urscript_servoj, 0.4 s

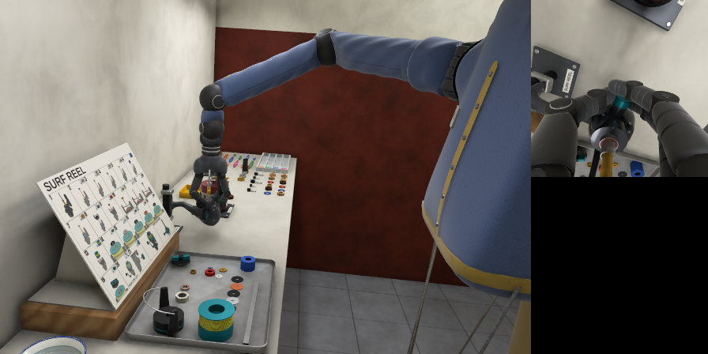R joints 103 52 -126 93 -64 6 -76, 776 -475 91, 0 0 -100, -90 -43 0, 1, tips 0 -16 175, 15 -6 170, -15 23 178. Torso joints 731. Base. Camera 376 808 578, 16 -95 -27, -98 -18 7
servoj([1.7906, 0.9121, -2.1934, 1.6186, -1.1201, 0.1092, -1.3211])
rq_move(253)
set_thumb([0.000, -0.016, 0.175])
set_index([0.015, -0.006, 0.170])
set_middle([-0.015, 0.023, 0.178])
set_torso([0.731])
set_base([0.000, 0.000, 0.0000])

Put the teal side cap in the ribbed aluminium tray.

servoj([1.7928, 0.9211, -2.1947, 1.6133, -1.1217, 0.1111, -1.3336])
rq_move(255)
set_thumb([0.000, 0.017, 0.155])
set_index([0.015, -0.016, 0.165])
set_middle([-0.015, -0.010, 0.164])
set_base([0.000, 0.000, -0.0001])
